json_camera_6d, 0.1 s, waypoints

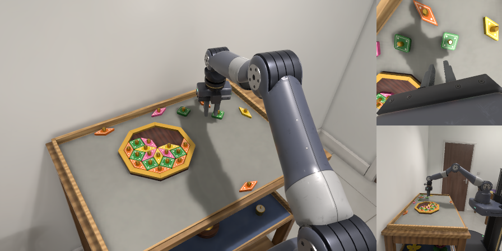R 80 -47 1198, -5 71 71, 99 -8 15, 24. Base. Camera 831, 4 -74 -67
{"arm": {"position": [0.080, -0.047, 1.198], "rotation": [-0.160, -0.704, 0.692, 0.986, -0.076, 0.151], "gripper": 0.024}, "base": [0.000, 0.000, 0.000]}

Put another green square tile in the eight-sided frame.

{"arm": {"position": [0.094, -0.058, 1.217], "rotation": [-0.118, -0.697, 0.707, 0.992, -0.050, 0.116], "gripper": 0.024}, "base": [0.000, -0.001, 0.001]}
